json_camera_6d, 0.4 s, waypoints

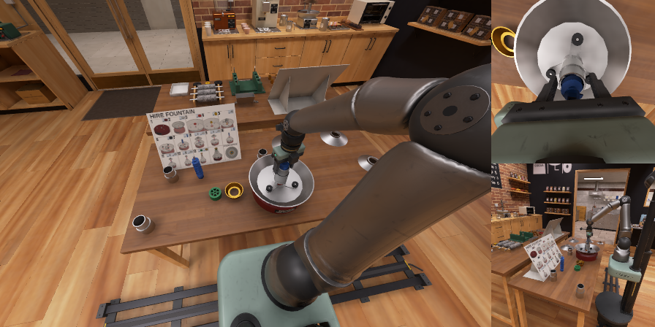R 156 18 673, 0 63 77, 91 -32 26, 62. Base. Camera 709, 0 -64 -77
{"arm": {"position": [0.156, 0.018, 0.673], "rotation": [-0.412, -0.704, 0.578, 0.911, -0.321, 0.258], "gripper": 0.062}, "base": [0.000, 0.000, 0.000]}

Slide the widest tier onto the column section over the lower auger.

{"arm": {"position": [0.152, -0.033, 0.620], "rotation": [-0.412, -0.704, 0.579, 0.911, -0.321, 0.258], "gripper": 0.062}, "base": [0.000, 0.000, 0.000]}
